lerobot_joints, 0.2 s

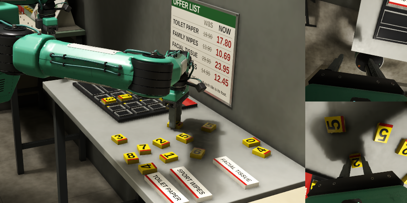R joints 85 70 -97 105 86 -79 -75, 539 -424 19, 1 1 -100, -94 -34 -1, 33. L joints 91 52 -83 120 -85 96 52, 489 220 152, -1 0 -100, -27 -96 1, 80. Torso joints 603. Base. Camera -607 -1459 695, 66 66 -37, 71 -70 2
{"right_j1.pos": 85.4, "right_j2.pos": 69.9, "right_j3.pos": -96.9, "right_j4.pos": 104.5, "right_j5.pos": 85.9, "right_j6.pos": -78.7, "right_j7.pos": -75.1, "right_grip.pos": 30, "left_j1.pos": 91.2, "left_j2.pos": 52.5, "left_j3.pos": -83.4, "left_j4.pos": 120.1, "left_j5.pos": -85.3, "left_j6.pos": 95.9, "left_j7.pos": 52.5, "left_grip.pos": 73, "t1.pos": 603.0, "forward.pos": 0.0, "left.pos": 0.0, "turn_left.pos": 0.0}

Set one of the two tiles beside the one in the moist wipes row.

{"right_j1.pos": 86.5, "right_j2.pos": 70.2, "right_j3.pos": -95.9, "right_j4.pos": 105.0, "right_j5.pos": 86.8, "right_j6.pos": -80.6, "right_j7.pos": -75.1, "right_grip.pos": 22, "left_j1.pos": 91.2, "left_j2.pos": 52.5, "left_j3.pos": -83.4, "left_j4.pos": 120.1, "left_j5.pos": -85.3, "left_j6.pos": 95.9, "left_j7.pos": 52.5, "left_grip.pos": 73, "t1.pos": 603.0, "forward.pos": 0.0, "left.pos": 0.0, "turn_left.pos": 0.0}
